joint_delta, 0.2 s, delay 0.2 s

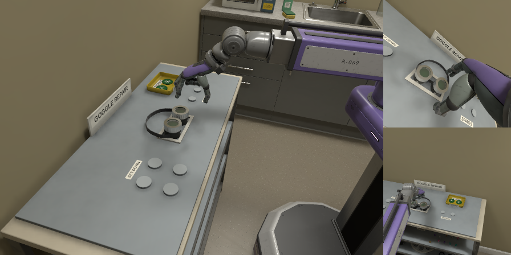R joints 6 92 37 -7 -55 12, 676 -68 979, 0 0 -100, 96 -27 0, 80, tips 14 0 122, 24 95 122, 6 95 123, -8 31 78, -18 32 70. Torso joints 663. Base. Camera 686 752 1467, -2 -80 -60, -100 -2 5

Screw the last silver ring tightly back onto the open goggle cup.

done
